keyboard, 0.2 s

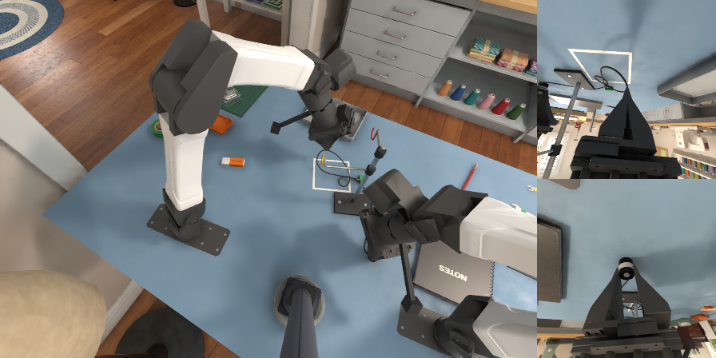R 239 605 178, -6 97 25, -98 0 -22, 23. L 150 572 452, 52 84 -14, 29 -2 96, 0. Camera 631, 0 85 53, 100 0 0

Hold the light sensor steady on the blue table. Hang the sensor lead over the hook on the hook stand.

R> x1 L> a8 r1 w1 k1
